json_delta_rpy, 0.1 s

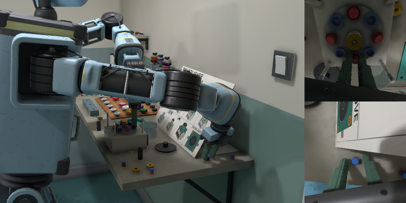R 542 -171 22, -9 32 -94, 96 26 0, 30. L 338 69 95, 0 0 -100, 25 97 0, 13. Base. Camera -45 -1129 529, 34 90 -27, 93 -36 1

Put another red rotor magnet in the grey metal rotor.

{"right": {"grip": 0.09}, "left": {"grip": 0.09}}
